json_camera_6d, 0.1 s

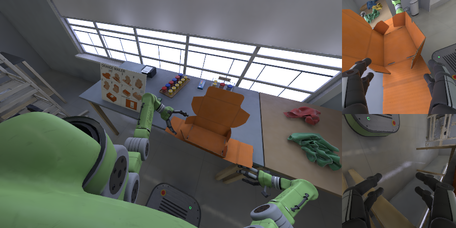R 454 379 726, -60 12 79, -58 -75 -33, 73, tips 18 -45 147, 18 45 147, -18 45 147, -18 -45 147. L 61 62 762, 76 59 27, -56 81 -17, 125, tips 19 72 147, 18 -69 147, -18 -68 147, -18 68 147. Base. Camera 1497, 0 -62 -79
{"right": {"position": [0.454, 0.379, 0.726], "rotation": [-0.548, 0.656, -0.518, -0.578, -0.745, -0.332], "gripper": 0.073, "thumb": [0.018, -0.045, 0.147], "index": [0.018, 0.045, 0.147], "middle": [-0.018, 0.045, 0.147], "ring": [-0.018, -0.045, 0.147]}, "left": {"position": [0.061, 0.062, 0.762], "rotation": [0.314, 0.022, -0.949, -0.565, 0.808, -0.168], "gripper": 0.125, "thumb": [0.019, 0.072, 0.147], "index": [0.018, -0.069, 0.147], "middle": [-0.018, -0.068, 0.147], "ring": [-0.018, 0.068, 0.147]}, "base": [0.000, 0.000, 0.000]}

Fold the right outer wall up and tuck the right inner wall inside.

{"right": {"position": [0.454, 0.381, 0.727], "rotation": [-0.547, 0.657, -0.518, -0.582, -0.744, -0.329], "gripper": 0.073, "thumb": [0.018, -0.044, 0.147], "index": [0.018, 0.045, 0.147], "middle": [-0.018, 0.045, 0.147], "ring": [-0.018, -0.045, 0.147]}, "left": {"position": [0.057, 0.052, 0.747], "rotation": [0.285, 0.265, -0.921, -0.644, 0.765, 0.021], "gripper": 0.110, "thumb": [0.019, 0.067, 0.146], "index": [0.018, -0.057, 0.147], "middle": [-0.018, -0.057, 0.147], "ring": [-0.018, 0.057, 0.147]}, "base": [0.000, 0.000, 0.000]}
